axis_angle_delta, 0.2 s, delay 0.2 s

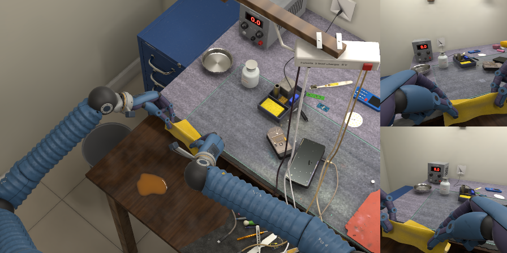R 695 335 130, 19 62 -76, 98 -13 13, 0, tips 16 25 145, 15 44 143, 6 37 68, -9 36 57. L 695 451 130, 16 -63 -76, -99 -8 -14, 0, tips 17 -33 145, 16 -51 141, 7 -37 67, -9 -35 58. Camera -44 -324 1731, 40 37 -84, 65 -76 -2

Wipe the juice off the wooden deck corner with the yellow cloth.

right position: -5.6 0.1 -4.9; rotation: 0.57 -0.81 -0.15 0.3; gripper: 0.0; thumb: -0.1 2.0 -0.1; index: 0.4 -2.0 -1.1; middle: 0.0 -0.1 -0.2; ring: 0.0 0.0 0.0
left position: -5.6 0.0 -4.9; rotation: -0.27 0.44 -0.86 0.4; thumb: -0.1 -1.7 -0.2; index: 0.2 1.5 -0.7; middle: 0.0 0.0 -0.1; ring: 0.0 0.1 0.1
